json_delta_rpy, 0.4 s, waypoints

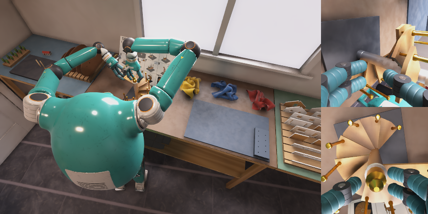R 367 -110 231, 1 1 -100, 52 85 1, 32, tips 0 -25 145, 12 24 147, -12 24 147. L 449 -24 165, -39 -66 -64, -32 -55 77, 20, tips 0 19 145, 12 -18 146, -12 -18 146. Base. Camera -369 -296 992, 57 3 -82, 5 -100 0

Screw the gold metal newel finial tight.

{"right": {"position": {"x": 0.7, "y": 1.9, "z": 0.1}, "rotation": {"roll": -0.6, "pitch": 0.0, "yaw": 53.4}, "thumb": {"thumb_x": 0.0, "thumb_y": -0.1, "thumb_z": 0.0}, "index": {"index_x": 0.0, "index_y": 0.3, "index_z": -0.1}, "middle": {"middle_x": 0.0, "middle_y": -0.3, "middle_z": -0.1}}, "left": {"position": {"x": -0.8, "y": -0.9, "z": 0.7}, "rotation": {"roll": 0.0, "pitch": -0.1, "yaw": -0.1}, "grip": 0.19, "thumb": {"thumb_x": 0.0, "thumb_y": 2.6, "thumb_z": 0.8}, "index": {"index_x": 0.0, "index_y": 0.0, "index_z": -0.3}, "middle": {"middle_x": 0.0, "middle_y": 0.0, "middle_z": -0.3}}}
